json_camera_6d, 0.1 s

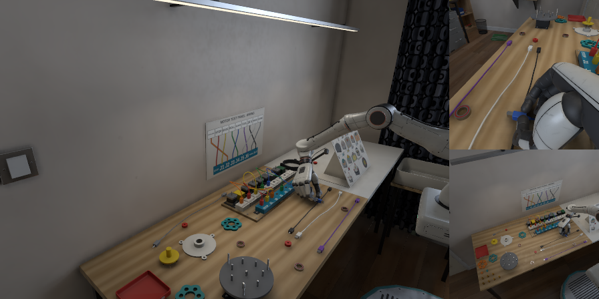R 460 254 1352, 40 92 -5, -67 25 -70, 0, tips 24 50 154, 26 79 157, 9 62 104, -14 57 93, -30 56 84. Base. Camera 717, 1 -94 -35
{"arm": {"position": [0.460, 0.254, 1.352], "rotation": [0.625, -0.309, -0.717, -0.672, 0.254, -0.696], "gripper": 0.000, "thumb": [0.024, 0.050, 0.154], "index": [0.026, 0.079, 0.157], "middle": [0.009, 0.062, 0.104], "ring": [-0.014, 0.057, 0.093], "little": [-0.030, 0.056, 0.084]}, "base": [0.000, 0.000, 0.000]}

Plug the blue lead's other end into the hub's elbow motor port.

{"arm": {"position": [0.460, 0.253, 1.352], "rotation": [0.625, -0.309, -0.717, -0.672, 0.254, -0.696], "gripper": 0.000, "thumb": [0.025, 0.062, 0.149], "index": [0.028, 0.067, 0.151], "middle": [0.009, 0.062, 0.099], "ring": [-0.014, 0.057, 0.088], "little": [-0.030, 0.056, 0.081]}, "base": [0.000, 0.000, 0.000]}
